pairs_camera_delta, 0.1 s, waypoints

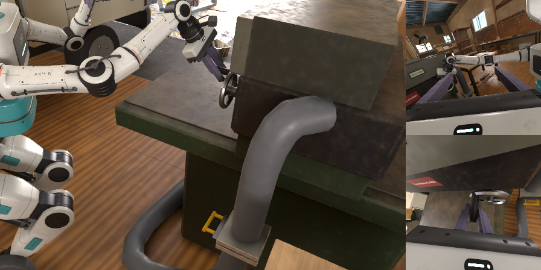R 66 -203 1080, 53 59 61, -43 81 -40, 22. L -310 -454 1079, 40 62 -68, -92 29 -27, 128. Camera 1369, 8 -81 -58

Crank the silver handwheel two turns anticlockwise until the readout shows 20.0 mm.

R: position x=+7 y=+23 z=+47 rotation rx=+0.5 ry=+0.3 rz=-0.4 grip=-22 | L: position x=+1 y=+0 z=+1 rotation rx=-0.1 ry=+0.0 rz=+0.1
